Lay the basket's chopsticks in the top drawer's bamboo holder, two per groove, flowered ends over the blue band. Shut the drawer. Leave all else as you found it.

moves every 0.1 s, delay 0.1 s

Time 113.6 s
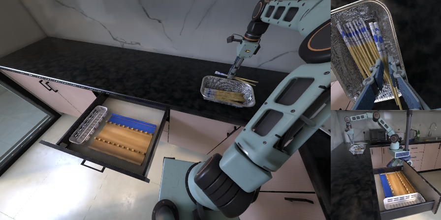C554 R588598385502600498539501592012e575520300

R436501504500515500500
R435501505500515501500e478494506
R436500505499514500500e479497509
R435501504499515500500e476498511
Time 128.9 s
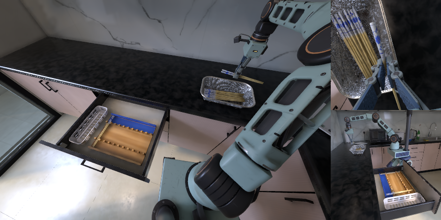C554 R599598384501600498536501593006e577521300

R437500495498513500500
R435501495498513501500e477487498
R435501495498513500500e479490499
R435501495498513500500
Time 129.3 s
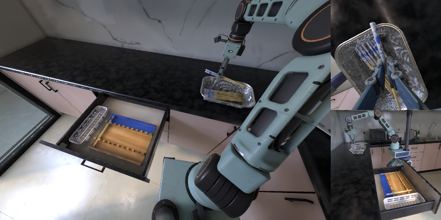C554 R571599382501600496553503584006e566515299

R435501494498513501500
R436502493498514501500
R436504491498514501500
R436505490498514500500
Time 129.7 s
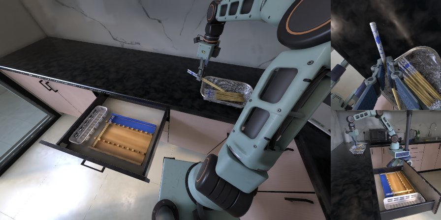C554 R543600380500600493569505572006e556512300

R436507488499514501500
R436508487499513501500
R438509484498513501500
R438510483498514501500
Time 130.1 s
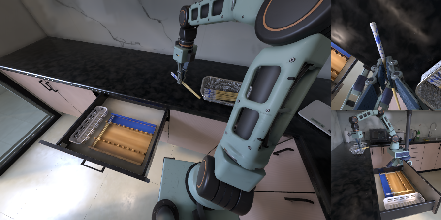C554 R515603375498600492582506556006e545511302

R439512481498514501500e482502506
R439513480499513501500
R440514480499513501500
R440514479499513502500
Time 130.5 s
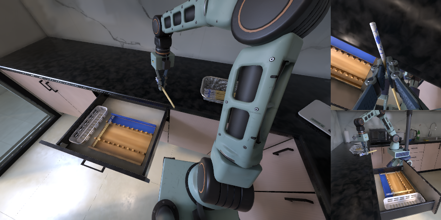C554 R488608367496599490592508539006e536512304

R441514478498514502500
R441515478498514501500
R440515479499513501500
R440517479499513501500
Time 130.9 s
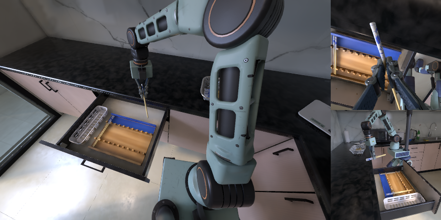C554 R462615358492599489598510519006e524515308

R442520479499514502500
R444524480499514502500
R446529482499513501500e468520510
R448534484499512501500
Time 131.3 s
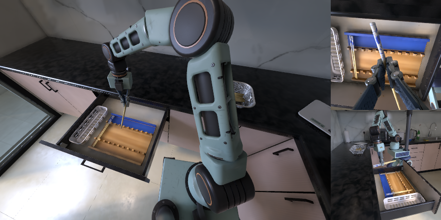C554 R437624349489599489599511499006e509523311

R453541487500512502500
R457547489500512502500
R463552492500511502500
R467553494500510502500
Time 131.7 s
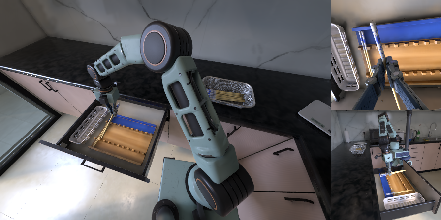C554 R417643343486598490597512481006e494535315

R475546495500508502500
R482538496501505501500
R489531498501503501500
R494527499
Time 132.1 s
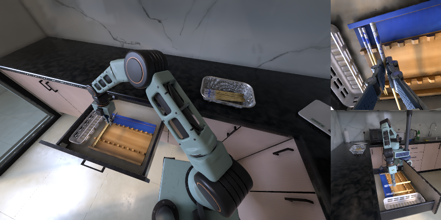C554 R406662341484598492595513472006e484546316

R497522500
R498515499500500500512
R499507499
hold
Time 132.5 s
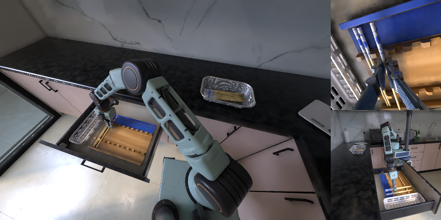C554 R405670340483598492595514471008e482551317

hold
hold
hold
hold
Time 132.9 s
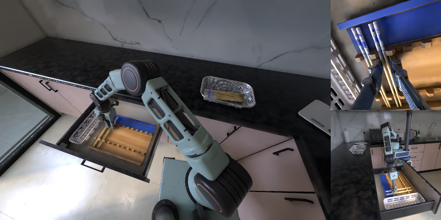C554 R405670340483598492595514471018e482551317

hold
hold
R503486502
R507471503500499500514e513482500
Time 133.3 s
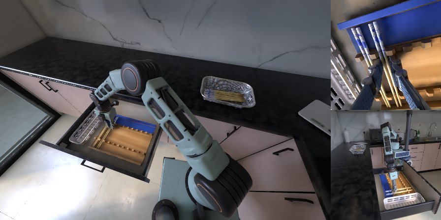C554 R405670340483598492595514471018e483549316

R517458504500495500500
R527453504500492499500
R532446504500490498500
R534445505500488498500
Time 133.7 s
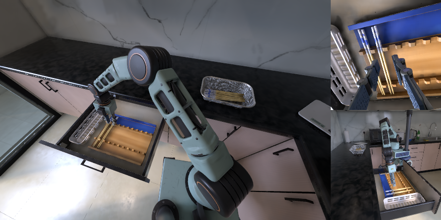C554 R414651342484598491597513479032e494535315

R537447507500487498500
R541450508500487498500
R545455511501486498500
R549461514501484498500
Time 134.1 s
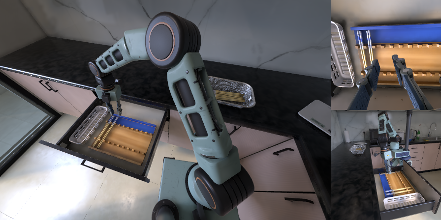C554 R430629345488599490599512497032e509522310

R553467517501483497500e534483494
R556473520501484497500
R558480522501484498500
R560484523501483498500
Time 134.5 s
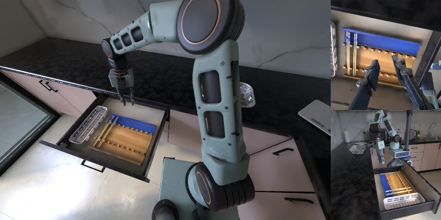C554 R454615353494599491597508521032e524515306

R560487522501483498500
R561489521502483498500
R562490519502482498500
R561490516502482498500
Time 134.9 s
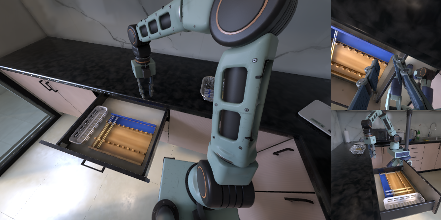C554 R483609363498600493587505549032e535511302

R563490514502482498500
R563490512503482499500
R564490509503482499500e523493482
R564490507503482499500
